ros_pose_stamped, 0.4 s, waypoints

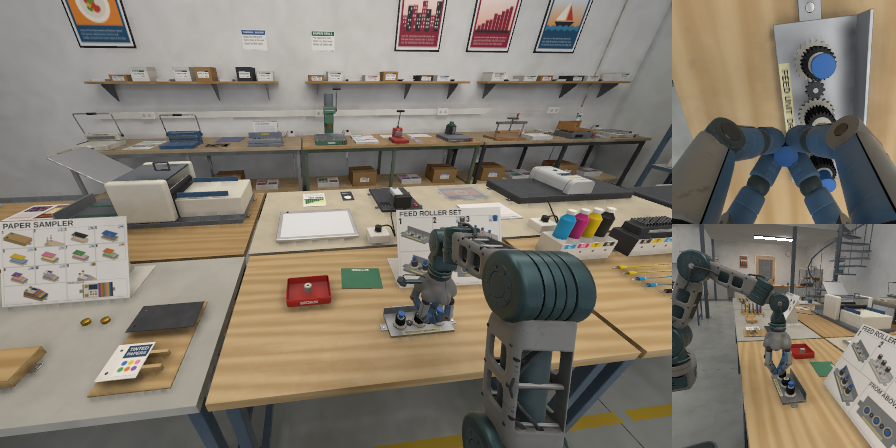R 464 -271 89, 1 0 -100, 49 -87 0, 11, tips 0 -13 157, 15 0 157, 0 17 157, -15 0 157. Base. Camera 26 139 702, 84 -24 -49, -27 -96 0
pose: {position: {x: 0.4642, y: -0.2711, z: 0.0893}, orientation: {x: -0.967, y: -0.254, z: -0.003, w: 0.001}}
gripper: {position: 0.0109}
thumb: {thumb_x: 0.0000, thumb_y: -0.0129, thumb_z: 0.1568}
index: {index_x: 0.0152, index_y: 0.0000, index_z: 0.1566}
middle: {middle_x: 0.0000, middle_y: 0.0170, middle_z: 0.1572}
ring: {ring_x: -0.0150, ring_y: 0.0000, ring_z: 0.1566}
base: {forward: 0.0000, left: 0.0000, turn_left: 0.000}

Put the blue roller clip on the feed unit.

pose: {position: {x: 0.5040, y: -0.2767, z: 0.0758}, orientation: {x: -0.967, y: -0.254, z: -0.002, w: 0.000}}
gripper: {position: 0.0000}
thumb: {thumb_x: 0.0000, thumb_y: 0.0042, thumb_z: 0.1469}
index: {index_x: -0.0095, index_y: 0.0000, index_z: 0.1408}
middle: {middle_x: 0.0000, middle_y: -0.0109, middle_z: 0.1402}
ring: {ring_x: 0.0088, ring_y: 0.0000, ring_z: 0.1417}
